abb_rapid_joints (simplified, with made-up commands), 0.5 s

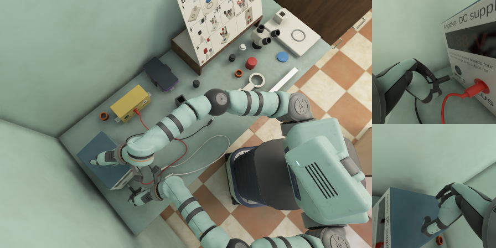R joints 123 37 -84 45 -131 67 -150, 824 -109 186, 28 -2 -96, 96 -6 29, 33, tips 13 8 92, 13 71 93, 5 36 63. L joints 124 27 -111 69 -149 71 -61, 770 9 36, 50 -24 -83, -73 -63 -26, 0, tips 14 -31 91, 16 -45 92, 6 -37 57. Torso joints 92. Base. Camera 570 -12 940, -4 -26 -96, -99 11 1
T_ROB_R: MoveAbsJ [123.4,36.7,-83.9,45.3,-130.5,67.5,-150.1], v10, fine, tool0;
T_ROB_R: g_MoveTo 32.9;
T_ROB_R: Set_thumb [12.9,8.0,91.9];
T_ROB_R: Set_index [12.7,70.6,92.7];
T_ROB_R: Set_middle [4.7,36.5,62.7];
T_ROB_L: MoveAbsJ [124.0,27.1,-111.3,68.6,-148.7,71.5,-61.1], v10, fine, tool0;
T_ROB_L: g_MoveTo 0.0;
T_ROB_L: Set_thumb [14.4,-31.1,90.7];
T_ROB_L: Set_index [15.6,-44.8,92.2];
T_ROB_L: Set_middle [5.6,-37.1,56.5];
Set_torso [91.8];
Set_base [0.0,0.0,0.0];

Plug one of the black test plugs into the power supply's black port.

T_ROB_R: MoveAbsJ [123.5,36.7,-83.9,45.4,-130.5,67.5,-150.1], v10, fine, tool0;
T_ROB_R: g_MoveTo 33.1;
T_ROB_R: Set_thumb [13.0,8.2,91.7];
T_ROB_R: Set_index [12.8,70.4,92.7];
T_ROB_R: Set_middle [4.7,36.5,62.8];
T_ROB_L: MoveAbsJ [124.0,26.2,-111.5,67.4,-149.1,71.5,-58.6], v10, fine, tool0;
T_ROB_L: Set_thumb [14.8,-34.2,89.2];
T_ROB_L: Set_index [15.9,-41.5,90.1];
T_ROB_L: Set_middle [5.5,-37.2,56.7];
